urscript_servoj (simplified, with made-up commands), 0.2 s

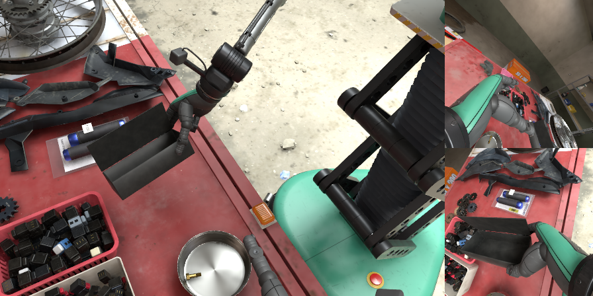R joints 6 37 -32 98 2 -57 151, 488 -237 150, 62 46 -63, 10 -85 -52, 69, tips 15 4 125, 24 88 125, 6 88 126, -10 43 56, -22 42 51. L joints 14 22 -6 89 88 -40 24, 574 137 359, 18 -97 -14, -97 -20 13, 96, tips 15 12 123, 21 -106 124, 4 -106 125, -13 -107 122, -28 -104 102. Torso joints 278. Camera 652 301 841, -29 -54 -79, -88 47 0
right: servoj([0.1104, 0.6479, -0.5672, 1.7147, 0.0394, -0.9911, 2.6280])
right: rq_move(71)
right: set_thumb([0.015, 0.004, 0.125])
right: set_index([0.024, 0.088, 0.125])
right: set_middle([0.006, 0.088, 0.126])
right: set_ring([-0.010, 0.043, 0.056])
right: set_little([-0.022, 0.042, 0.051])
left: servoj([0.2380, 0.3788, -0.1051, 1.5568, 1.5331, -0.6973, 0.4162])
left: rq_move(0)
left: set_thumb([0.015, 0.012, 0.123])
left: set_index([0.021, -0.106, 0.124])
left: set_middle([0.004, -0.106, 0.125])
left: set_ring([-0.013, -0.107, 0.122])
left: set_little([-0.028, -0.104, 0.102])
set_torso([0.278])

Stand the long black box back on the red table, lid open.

right: servoj([0.0625, 0.5015, -0.4733, 1.5729, -0.3527, -0.9925, 2.6949])
right: rq_move(110)
right: set_thumb([0.017, 0.015, 0.125])
right: set_index([0.023, 0.082, 0.125])
right: set_middle([0.006, 0.084, 0.125])
right: set_ring([-0.010, 0.042, 0.056])
right: set_little([-0.021, 0.041, 0.051])
left: servoj([0.2383, 0.3790, -0.1050, 1.5572, 1.5328, -0.6973, 0.4171])
